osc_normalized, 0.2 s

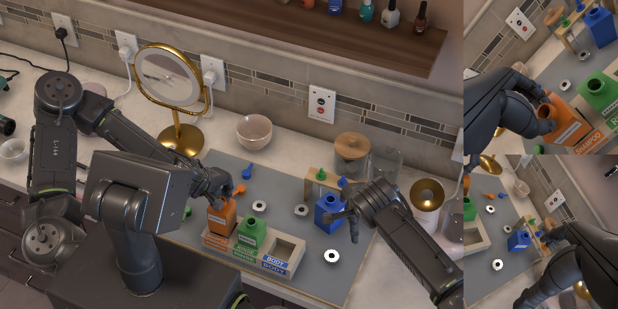R 420 -219 1134, 0 0 -100, 87 50 0, 81, tips 13 -11 103, 20 89 104, 5 90 105, -8 33 56, -18 33 51. L 425 82 1022, 0 0 -100, -100 9 0, 20, tips 12 -21 105, 19 -52 106, 5 -54 103, -8 -36 47, -18 -35 42. Base. Camera -331 -415 2192, 57 34 -75, 46 -89 -6

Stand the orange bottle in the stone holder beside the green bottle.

[0.000, 0.000, 0.000, 0.000, 0.000, 0.000, -1.00, 0.000, 0.000, 0.000, 0.000, 0.000, 0.000, 0.000, 0.000, 0.000, 0.000, 0.000, 0.000, 0.000, 0.000, 0.000, 0.000, 0.001, -0.004, -0.022, -0.001, -0.053, 0.89, 0.000, 0.000, 0.000, 0.000, 0.000, 0.000, 0.000, 0.000, 0.000, 0.000, 0.000, 0.000, 0.000, 0.000, 0.000, 0.000, 0.000, 0.000]
